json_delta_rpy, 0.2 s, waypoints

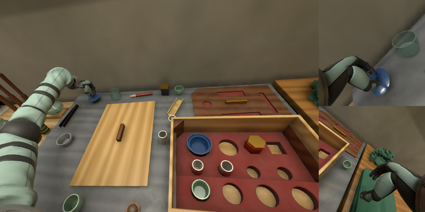R 520 -360 173, 0 -1 -100, 100 0 0, 46, tips 13 10 104, 18 69 105, 3 69 105. L 587 678 45, 0 -1 -100, -95 -33 0, 14, tips 13 -26 104, 18 -52 105, 3 -53 105. Base. Head 25 28. Camera 235 40 464, 62 38 -69, 41 -90 -13

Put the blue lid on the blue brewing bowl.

{"right": {"position": {"x": -0.3, "y": -0.3, "z": 0.0}, "thumb": {"thumb_x": 0.1, "thumb_y": -0.2, "thumb_z": 0.0}, "index": {"index_x": 0.0, "index_y": 0.2, "index_z": 0.0}, "middle": {"middle_x": 0.0, "middle_y": 0.1, "middle_z": 0.0}}, "left": {"position": {"x": -6.1, "y": -33.8, "z": 26.2}, "rotation": {"roll": -0.1, "pitch": 0.0, "yaw": -2.4}, "grip": 0.00, "thumb": {"thumb_x": 0.6, "thumb_y": -8.8, "thumb_z": -2.5}, "index": {"index_x": -0.3, "index_y": 4.9, "index_z": -1.6}, "middle": {"middle_x": 0.3, "middle_y": 3.0, "middle_z": -1.3}}, "base": {"forward": 0.1, "left": -0.1, "turn_left": 0.0}}
